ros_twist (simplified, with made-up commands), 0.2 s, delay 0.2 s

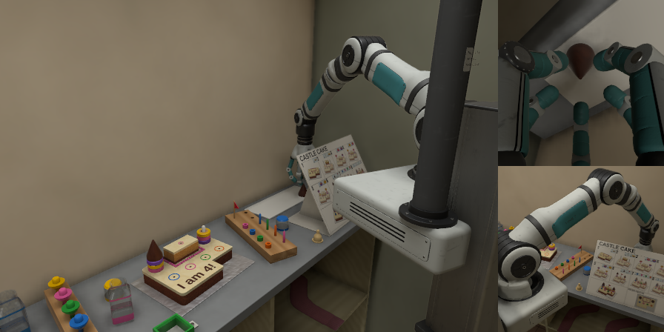R 719 -61 937, 0 0 -100, 92 39 0, 50, tips 0 -33 147, 31 -10 147, 20 27 147, -19 27 147, -31 -10 146. Camera -439 674 1441, 87 -37 -31, -40 -92 -1

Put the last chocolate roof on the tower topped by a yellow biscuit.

twist: {linear: {x: 0.001, y: -0.001, z: -0.104}, angular: {x: 0.00, y: 0.00, z: 0.00}}
gripper: {position: 0.051}
thumb: {thumb_x: 0.000, thumb_y: 0.000, thumb_z: 0.000}
index: {index_x: 0.000, index_y: 0.000, index_z: 0.000}
middle: {middle_x: 0.000, middle_y: 0.000, middle_z: 0.000}
ring: {ring_x: 0.000, ring_y: 0.000, ring_z: 0.000}
little: {little_x: 0.000, little_y: 0.000, little_z: 0.000}
